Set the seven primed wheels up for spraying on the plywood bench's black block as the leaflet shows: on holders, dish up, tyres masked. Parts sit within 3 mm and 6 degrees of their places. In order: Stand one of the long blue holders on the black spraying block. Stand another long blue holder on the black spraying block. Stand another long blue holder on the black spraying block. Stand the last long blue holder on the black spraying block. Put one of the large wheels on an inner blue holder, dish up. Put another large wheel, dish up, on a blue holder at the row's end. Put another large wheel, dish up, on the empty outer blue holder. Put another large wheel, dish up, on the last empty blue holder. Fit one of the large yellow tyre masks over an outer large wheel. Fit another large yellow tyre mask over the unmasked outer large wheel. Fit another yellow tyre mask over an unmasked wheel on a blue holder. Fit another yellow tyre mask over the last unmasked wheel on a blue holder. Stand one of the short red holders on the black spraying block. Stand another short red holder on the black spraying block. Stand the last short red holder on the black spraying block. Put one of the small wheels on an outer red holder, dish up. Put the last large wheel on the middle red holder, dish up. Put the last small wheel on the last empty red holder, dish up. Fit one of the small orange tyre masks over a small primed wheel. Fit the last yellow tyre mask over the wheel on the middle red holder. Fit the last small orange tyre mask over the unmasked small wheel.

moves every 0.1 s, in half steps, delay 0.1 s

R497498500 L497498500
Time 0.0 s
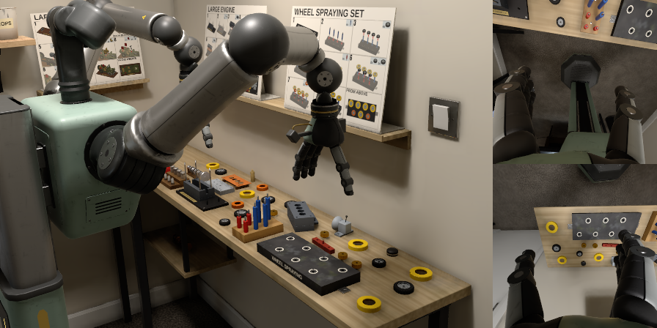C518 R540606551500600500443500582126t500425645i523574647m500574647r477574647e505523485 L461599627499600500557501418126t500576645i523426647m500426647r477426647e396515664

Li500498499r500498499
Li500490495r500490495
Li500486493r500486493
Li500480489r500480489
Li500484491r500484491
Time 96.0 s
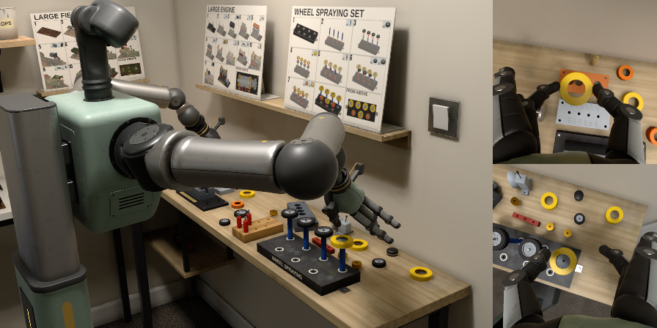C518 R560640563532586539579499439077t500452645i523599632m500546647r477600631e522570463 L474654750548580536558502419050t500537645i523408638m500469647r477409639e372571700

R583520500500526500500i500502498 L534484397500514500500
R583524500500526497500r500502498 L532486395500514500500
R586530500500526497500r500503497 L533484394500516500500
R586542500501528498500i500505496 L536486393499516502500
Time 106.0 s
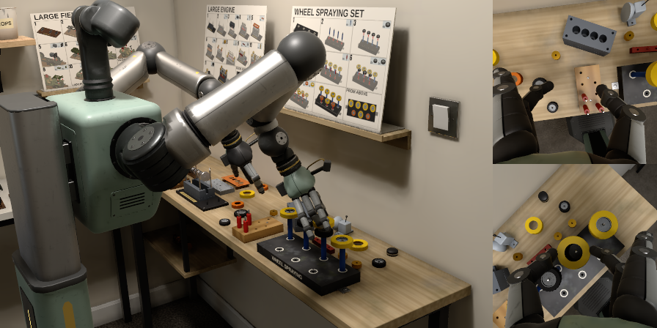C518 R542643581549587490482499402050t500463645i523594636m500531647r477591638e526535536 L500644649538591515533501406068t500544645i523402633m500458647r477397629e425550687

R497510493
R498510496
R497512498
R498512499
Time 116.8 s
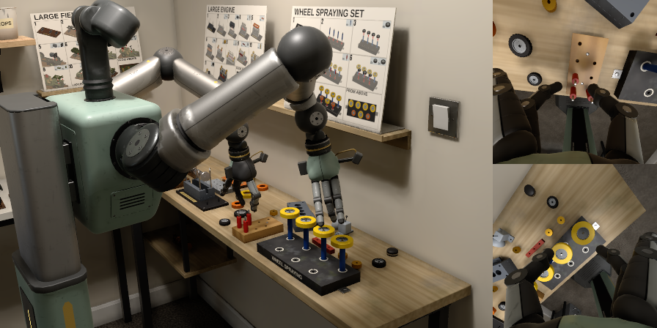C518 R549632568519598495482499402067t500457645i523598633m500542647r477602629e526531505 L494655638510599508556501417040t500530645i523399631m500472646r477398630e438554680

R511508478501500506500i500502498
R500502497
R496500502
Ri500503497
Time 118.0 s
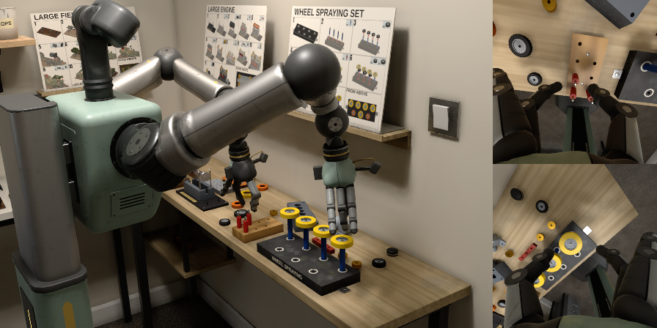C518 R553634562512599497482499402067t500457645i523599633m500542647r477602629e528537497 L494655638509599508556501417040t500530645i523399631m500472646r477398630e438554680

hold
hold
L497518500t500497500i500498498m500503500
L499536502t500495500m500505500
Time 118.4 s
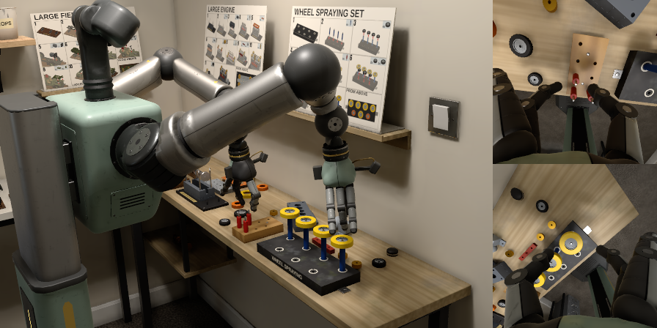C518 R553634562512599497482499402067t500457645i523599633m500542647r477602629e528537497 L494655639509599508556501417040t500530645i523399631m500472646r477398630e438554680

R497498500 L500538500
L500528500t500495500m500505500
L497518500t500495500m500505500
L496510499t500495500m500505500
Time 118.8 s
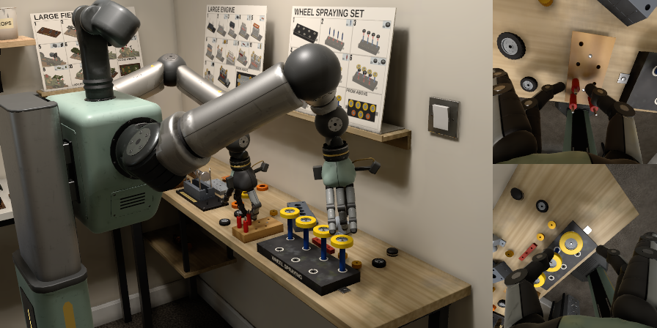C518 R553634562512599497482499402067t500457645i523599633m500542647r477602629e528537497 L494663639509599508556501417030t500525645i523400631m500477646r477398630e440559680

Lt500495500m500505500
L497500500t500495500m500505500
R497498500 Lt500495500m500505500
Lt500495500m500505500
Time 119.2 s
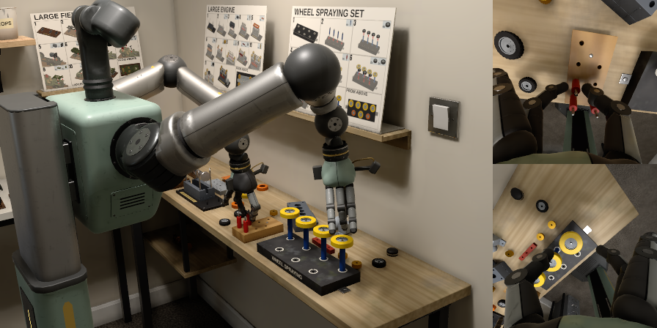C518 R553634562512599497482499402067t500457645i523599633m500542647r477602629e528537497 L494664639509599508556501417019t500519645i523400631m500483646r477398630e440560680

Lt500495500m500505500
Lt500495500m500505500
Lt500499500m500501500
Lt500497498i500498498m500506497r500500499
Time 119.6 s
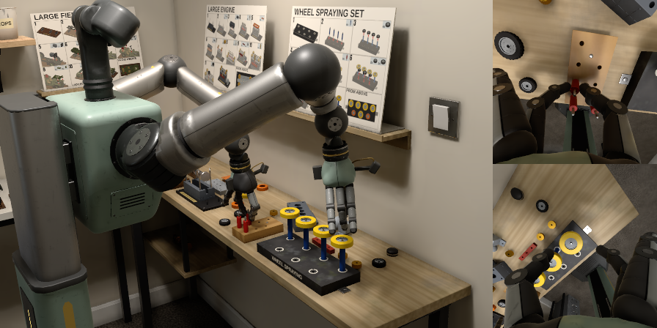C518 R553634562512599497482499402067t500457645i523599633m500542647r477602629e528537497 L494664639510599508556501417011t500515645i523400631m500487647r477398630e440560680

Lt500494497i500501501m500512495r500503502
Lt500491496i500505504m500515493r500506505
Li500507505r500506505
Lt500491497i500507506r500505504
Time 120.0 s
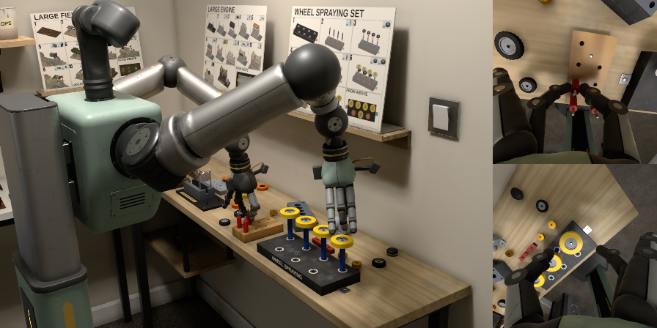C518 R553634562512599497482499402067t500457645i523599633m500542647r477602629e528537497 L494664639509599508556501417009t500515644i523403634m500488646r477405636e440560680

Li500507505m500513495r500504503
Li500507504
L497492500i500506504r500503502
L497484500i500505503
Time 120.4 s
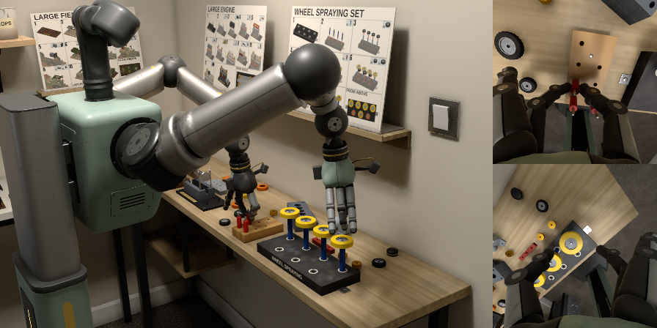C518 R553634562512599497482499402067t500457645i523599633m500542647r477602629e528537497 L494664639509599508556501417009t500515644i523412640m500488646r477409639e440560680

L497466500i500506503m500514494
L498454499i500504502
L499462494
L502476487i500503501r500501500
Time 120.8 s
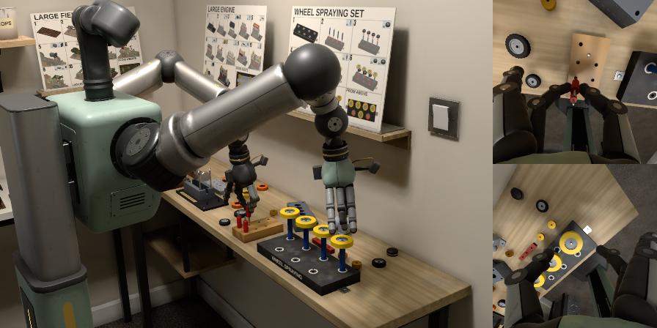C518 R553634562512599497482499402067t500457645i523599633m500542647r477602629e528537497 L494656639510599508556501417009t500514644i523418643m500488646r477411640e439556680

L516480460e528470464
L531476431i500503501r500502501e549460437
L541474411i500503501r500505503e560472425
L541478404e560490425
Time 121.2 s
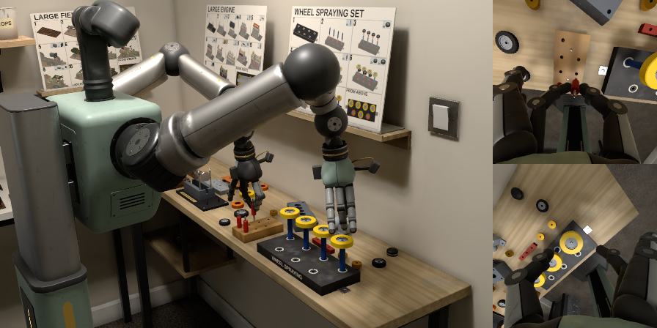C518 R553634562512599497482499402067t500457645i523599633m500542647r477602629e527537497 L499652628510599508556501417009t500514644i523421644m500488646r477413641e444550673

L540484406e557498426
L537490413
L539500410
L539510410
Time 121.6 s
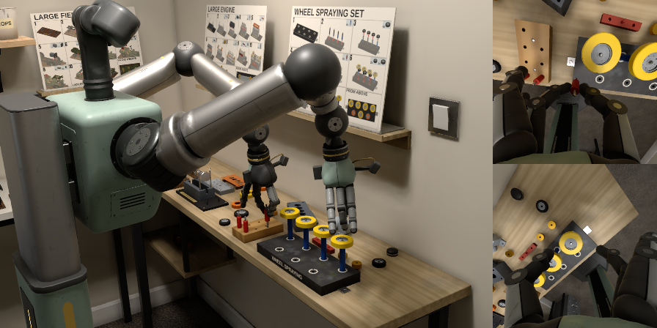C518 R553634562512599497482499402067t500457645i523599633m500542647r477602629e528537497 L509649608509599508556501417009t500514644i523422645m500488646r477417643e457548657

L527520434
L515526464
L505524486
L500520497
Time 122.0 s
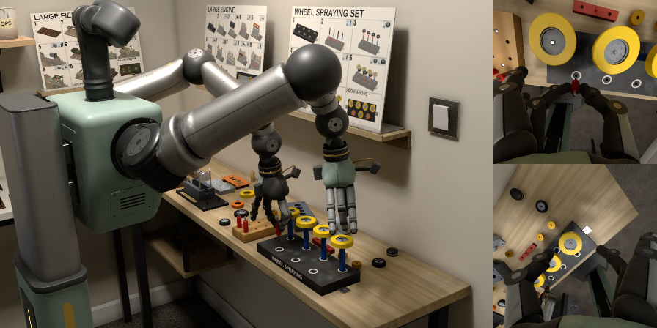C518 R553634562512599497482499402067t500457645i523599633m500542647r477602629e528537497 L514654596509599508556502417009t500514644i523422645m500488646r477417644e465552644

L497510500
hold
hold
hold
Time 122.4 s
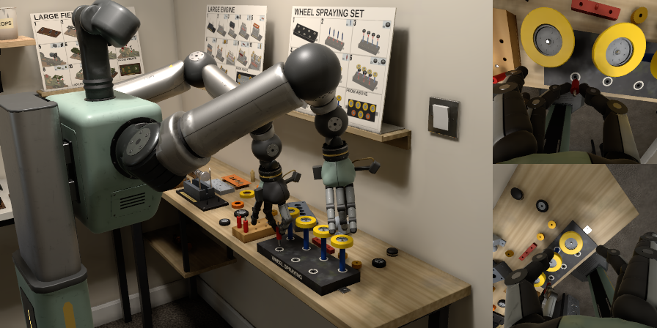C518 R553634562512599497482499402067t500457645i523599633m500542647r477602629e528537497 L515656595509599508556501417009t500514644i523422645m500488646r477417644e465554643

hold
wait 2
L496504502
L498508503
L498508503
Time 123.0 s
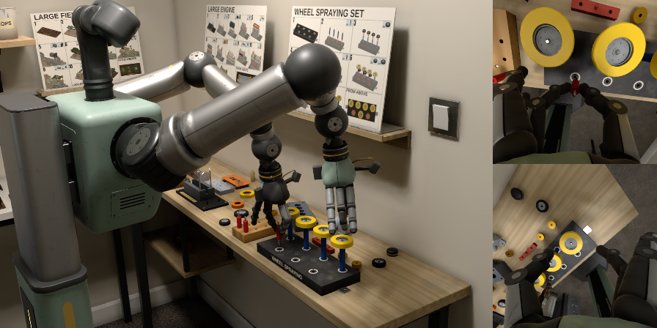C518 R553634562512599497482499402067t500457645i523599633m500542647r477602629e528537497 L514656596510599508556501417009t500514644i523422645m500488646r477417644e465554643

L496508502
L496510502
L497510500
hold
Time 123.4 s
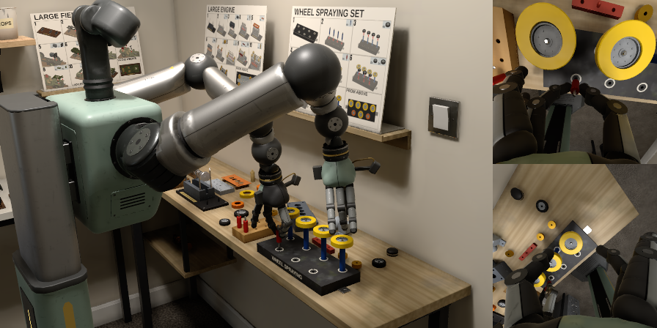C518 R553634562512599497482499402067t500457645i523599633m500542647r477602629e528537497 L514659596509599508556501417009t500514644i523422645m500488646r477417644e466556643

hold
hold
L497508500
L498518499
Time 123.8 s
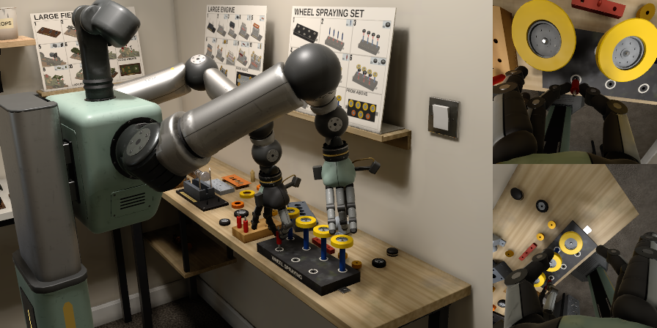C518 R553634562512599497482499402067t500457645i523599633m500542647r477602629e528537497 L514660596510599508556501417009t500514644i523422645m500488646r477417644e466556643

L500520497
L501514498
L498508499
L497502500
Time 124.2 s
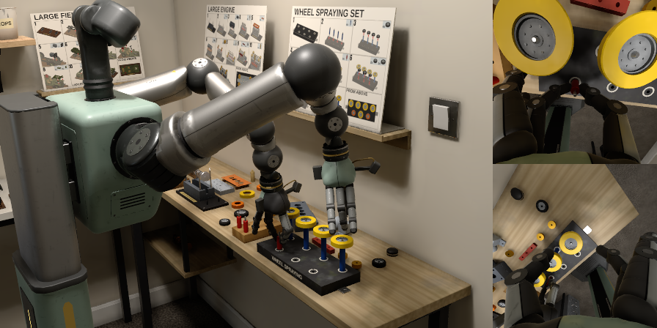C518 R553634562512599497482499402067t500457645i523599633m500542647r477602629e528537497 L515664595509599508556501417009t500515645i523422645m500488646r477417644e467559642

hold
hold
Rt500502500m500498500 L497498500t500493497m500510496
Rt500505500m500495500 L497496500t500498499m500504499
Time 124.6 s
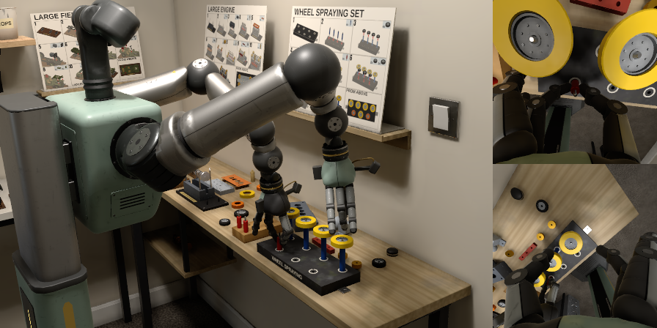C518 R553634562512599497482499402067t500457645i523599633m500542647r477602629e528537497 L515664595510599508556501417009t500515645i523422645m500488646r477417644e467559642

Rt500509500m500491500 Lt500501500m500499500
Rt500511500m500489500 L497494500
Rt500501500m500498500 L497488500t500501500m500499500
Rt500504500i500502498m500494499r500498502 L497478500t500501500
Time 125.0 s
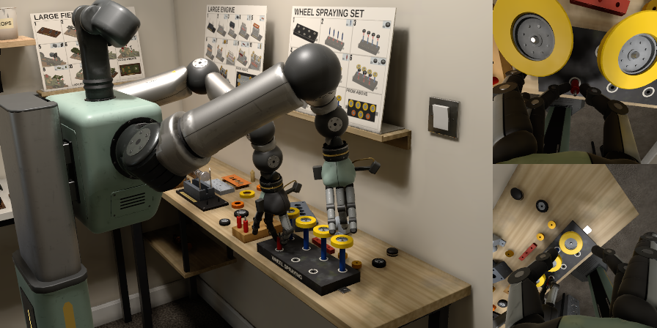C518 R553634562512599497482499402051t500465645i523599633m500533647r477602629e528537497 L515663595510599508556501417012t500516645i523422645m500486647r477417644e467559642

Ri500504496m500497500r500500499 L497462500t500503500m500497500
Rt500505500m500495500 L497450500t500507500i500492496m500492500r500493496
Rt500501500m500499500r500501499 L494458505t500507500i500484491r500489493
R495498504t500504499i500503497m500494499r500501499 L487470515t500505500r500489493
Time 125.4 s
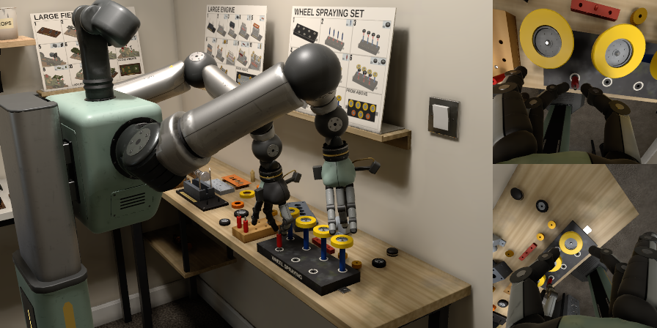C518 R553634562512599497482499402045t500467645i523598633m500529647r477599632e528537497 L515655596510599508556501417020t500520645i523419643m500482647r477415642e465555643

R485500514t500502500i500505496m500499500r500503497 L476472542i500487492r500491493
R472504529i500504496m500497499 L466466566i500490493r500491493
R457506548t500502500i500505496m500501500r500504496 L454466583i500492494r500492493
R443508560r500504496 L449472589i500494495r500493494e444470573
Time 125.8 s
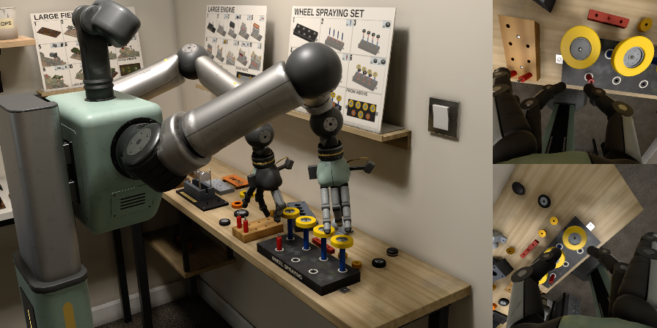C518 R551634565512599497482499402040t500469645i523599632m500527646r477599633e528537500 L511650604510599508556501417027t500523645i523404635m500478647r477404635e460550652

R436510570i500503497 L449476589i500496497e437454558
R429512577i500503497 L449478589i500497498e432460558
R426512580 L449478589e429476562
R426512580i500504496r500504496 L451480590e429488562
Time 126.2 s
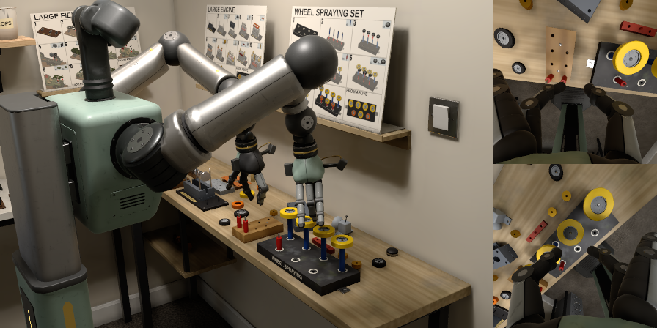C518 R535637582512599496482499402040t500470645i523600632m500527646r477598633e529535515 L499644625510599508556501417027t500523645i523397629m500478647r477398629e446542666

R426514580 L453482587e428492557
R426514580 L453484584
R430512575e480506591 L453484584
R434512573r500504496e475506588 L452482589
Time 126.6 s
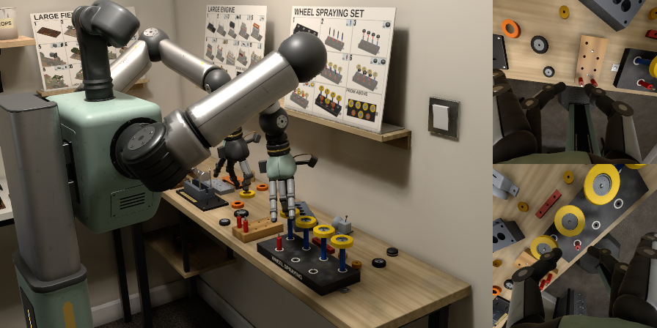C518 R522640597512599496481498402040t500470645i523600632m500527646r477598633e527535535 L490641642510599508556501417027t500523645i523398630m500478647r477398629e430539679

R433512575e472510588 L449484589
R430514575e468516587 L451484587
R427518579e461520590 L451484590
R429520577r500506494 L451488590
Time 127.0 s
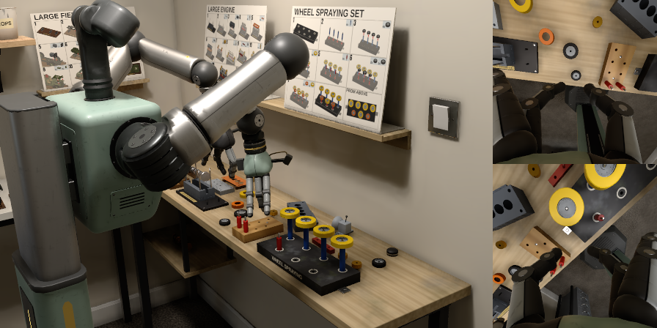C518 R505644616512599496481498402040t500470645i523600632m500527646r477598633e520537555 L478637664510599508556501417027t500523645i523398630m500478647r477398629e411540688

R431522576 L452488589
R435528572 L454490583
R449528555503500500500r500504496 L467496560
R463528535 L479500537
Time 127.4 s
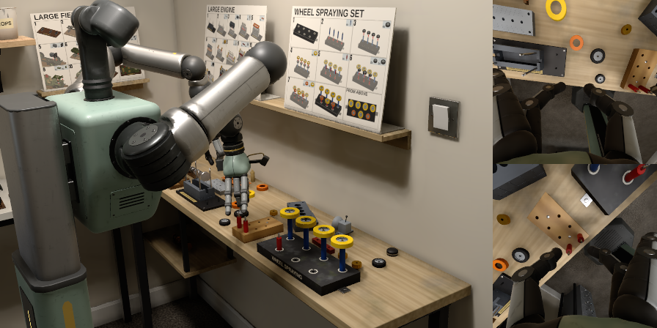C518 R490649632512599496482498402040t500470645i523600632m500527646r477599632e510543573 L468635683510599508556501417027t500523645i523398630m500478647r477398629e393544694

R485518514 L492502511
R496508502 L500500500
R500502497
Rr500504496 L500498497
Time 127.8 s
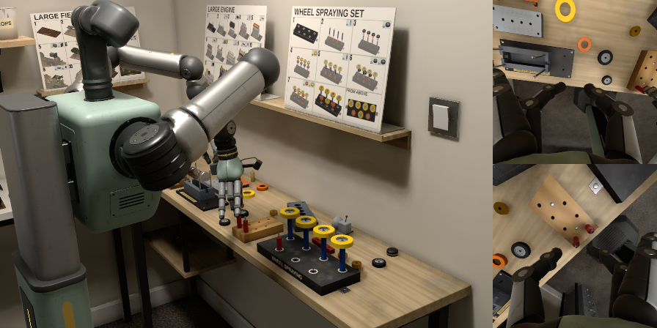C518 R487653636512599497481499402040t500470645i523600632m500527646r477598633e506547578 L466636687509599508556501417027t500523645i523398630m500478647r477398629e390546695

R498498499
hold
hold
Rr500504496
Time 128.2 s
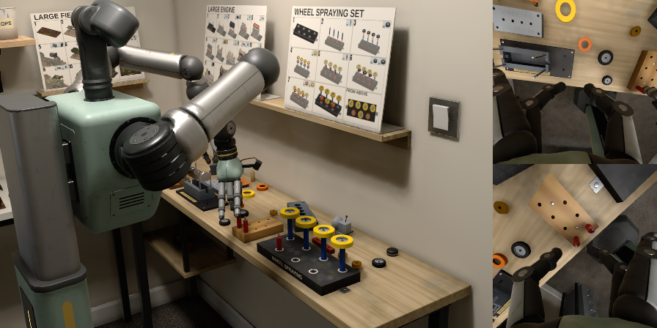C518 R487653636512599497481499402040t500470645i523600632m500527646r477598633e506547579 L466636687509599508556502417027t500523645i523398630m500478647r477398629e390546695

R502498494
R503498492 L502496494
Le504494498
Rr500506494
